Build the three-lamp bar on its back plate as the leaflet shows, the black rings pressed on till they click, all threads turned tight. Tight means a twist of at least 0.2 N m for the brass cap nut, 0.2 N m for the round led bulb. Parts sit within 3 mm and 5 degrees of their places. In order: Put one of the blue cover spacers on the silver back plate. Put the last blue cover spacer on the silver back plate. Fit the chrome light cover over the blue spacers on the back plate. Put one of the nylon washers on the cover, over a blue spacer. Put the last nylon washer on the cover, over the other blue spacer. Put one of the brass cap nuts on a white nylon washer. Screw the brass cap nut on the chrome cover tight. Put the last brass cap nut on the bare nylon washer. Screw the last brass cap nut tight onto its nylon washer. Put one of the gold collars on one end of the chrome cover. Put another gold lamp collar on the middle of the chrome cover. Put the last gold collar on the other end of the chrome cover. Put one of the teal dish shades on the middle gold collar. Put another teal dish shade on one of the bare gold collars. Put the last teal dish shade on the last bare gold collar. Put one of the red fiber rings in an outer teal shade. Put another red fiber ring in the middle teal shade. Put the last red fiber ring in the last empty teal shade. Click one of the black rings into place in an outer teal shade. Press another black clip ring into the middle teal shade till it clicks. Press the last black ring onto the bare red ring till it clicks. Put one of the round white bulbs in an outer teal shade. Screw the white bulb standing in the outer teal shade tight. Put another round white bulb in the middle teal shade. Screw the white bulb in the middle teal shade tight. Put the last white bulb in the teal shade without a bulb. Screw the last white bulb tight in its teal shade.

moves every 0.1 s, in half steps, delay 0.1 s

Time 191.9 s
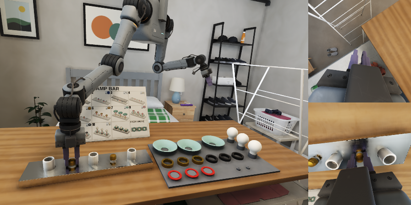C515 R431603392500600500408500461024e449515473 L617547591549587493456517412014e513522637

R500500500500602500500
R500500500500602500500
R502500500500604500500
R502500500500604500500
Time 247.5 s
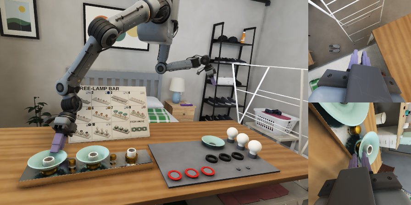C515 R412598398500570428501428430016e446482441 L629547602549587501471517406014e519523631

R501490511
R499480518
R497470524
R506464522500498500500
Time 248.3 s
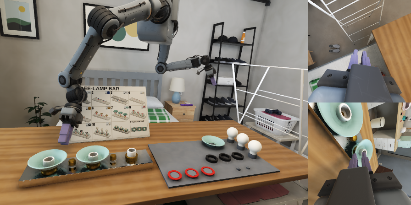C515 R421588399504570429504428430016e449473433 L629547602549587501471517406014e519523631

R618496458500480500500
R621498461500478500500
R624500466500476500500
R624502472501476498500
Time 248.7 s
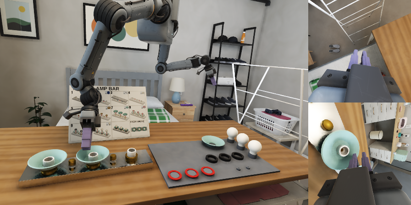C515 R447587391516570430516428432016e457468425 L629547602549587501471517406014e519523631

R624500479501476498500
R626500487500474500500e534488481
R625502497500474500500e531494484
R627504506500474500500
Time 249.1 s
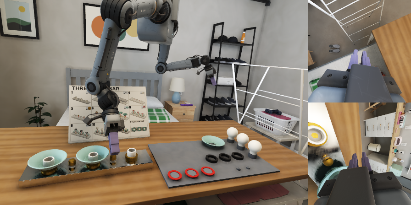C515 R475587387529570434528428436016e464465420 L629547602549587501471517406014e519523631

R624506516500472500500
R624504524500472500500
R620506538502472501500
R618506545502472499500
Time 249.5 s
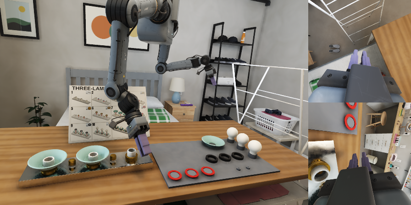C515 R499588390540570441540428443016e469465418 L629547602549587501471517406014e519523631

R612508558501472498500
R608508567500472500500
R601508576500472500500
R595508583500472500500
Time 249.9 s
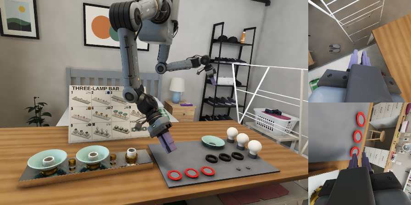C515 R525590402552570451551429452016e472469418 L629547602549587501471517406014e519523631

R589510591500474500500
R583508596501474498500
R576508600502476499500e520540516
R571508603500476500500e524542517
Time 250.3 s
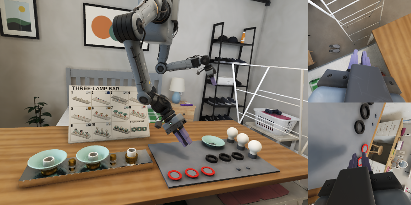C515 R547592425562570464560428465016e474478421 L629547602549587501471517406014e519523631

R568508608500476500500
R560510612500478500500
R554508611500480500500
R549508607502480501500
